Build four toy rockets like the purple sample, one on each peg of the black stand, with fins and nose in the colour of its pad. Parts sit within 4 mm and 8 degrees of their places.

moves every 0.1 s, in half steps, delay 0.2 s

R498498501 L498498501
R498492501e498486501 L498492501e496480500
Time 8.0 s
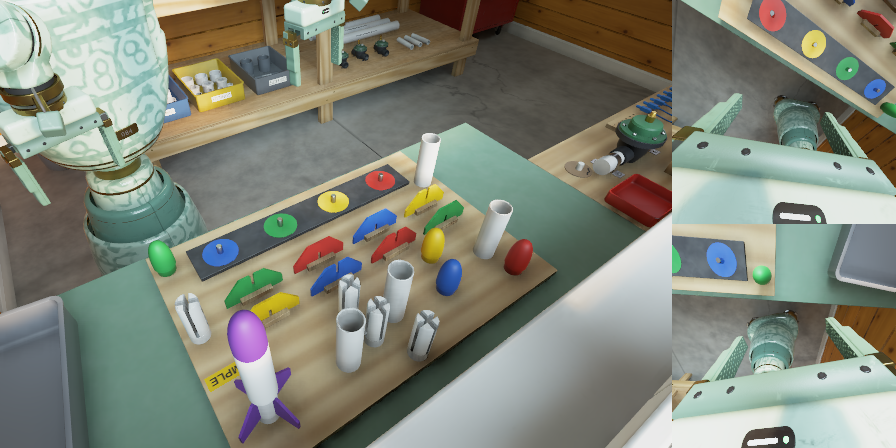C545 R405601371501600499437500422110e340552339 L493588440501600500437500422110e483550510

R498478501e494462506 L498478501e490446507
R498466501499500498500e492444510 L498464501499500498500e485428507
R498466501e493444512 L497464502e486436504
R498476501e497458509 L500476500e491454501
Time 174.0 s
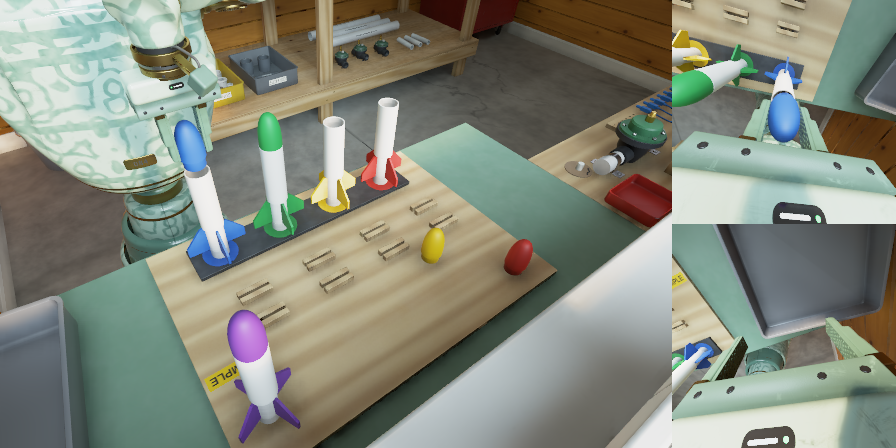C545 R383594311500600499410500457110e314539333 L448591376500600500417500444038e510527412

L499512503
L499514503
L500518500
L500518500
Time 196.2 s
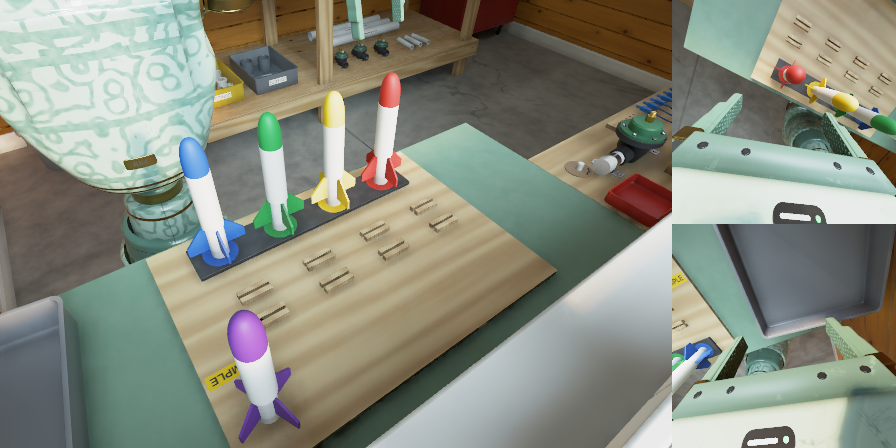C545 R383594311500600499410500457110e314539333 L521567443515598487434500425110e502543516

L500500500500500500500
hold
hold
hold
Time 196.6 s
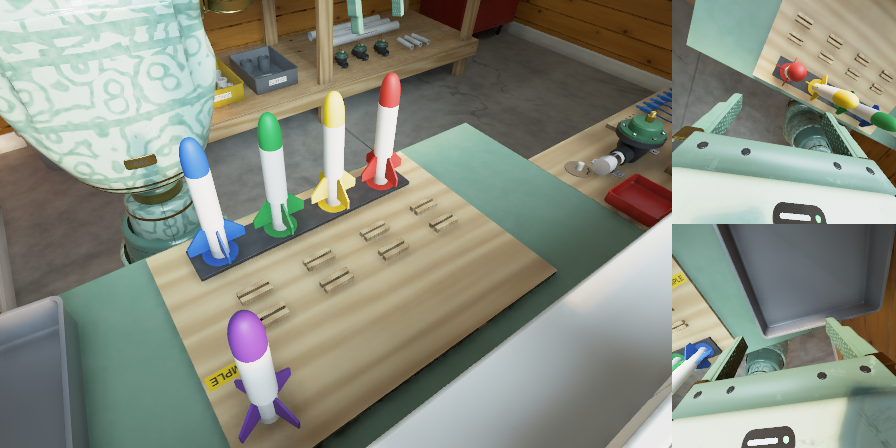C545 R383594311500600499410500457110e314539333 L522567443515598487434500425110e502543516

hold
hold
hold
hold
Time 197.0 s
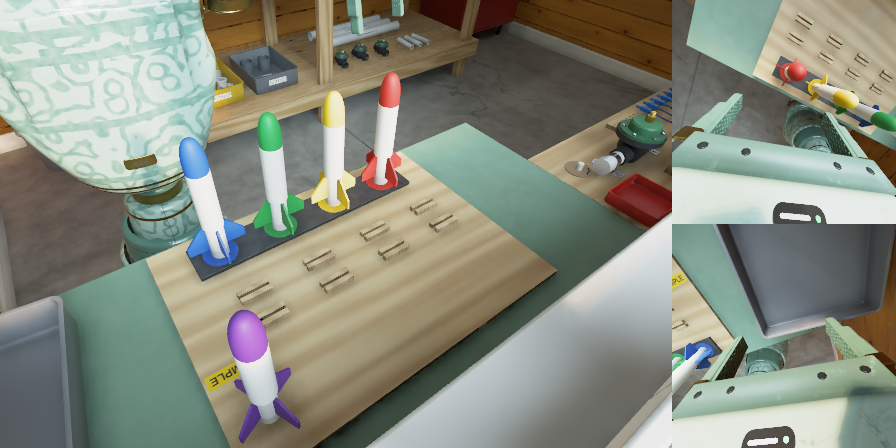C545 R383594311500600499410500457110e314539333 L522567443515598487434500425110e502543516

hold
hold
hold
hold
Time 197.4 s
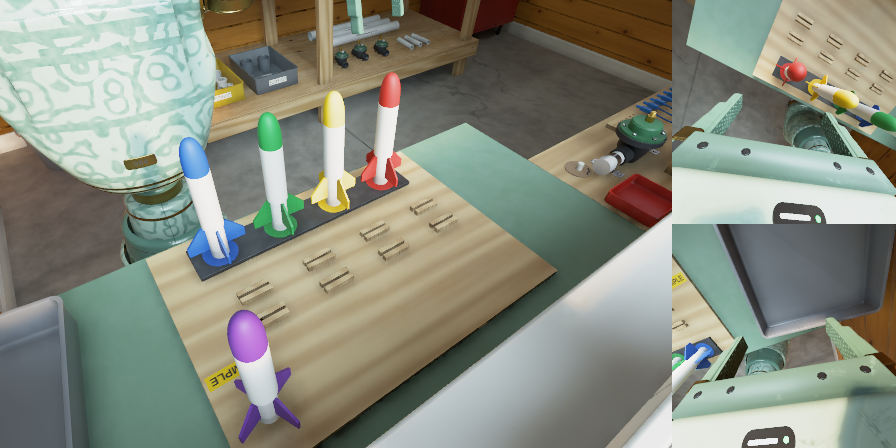C545 R383594311500600499410500457110e314539333 L521567443515598487434500425110e502543516

done
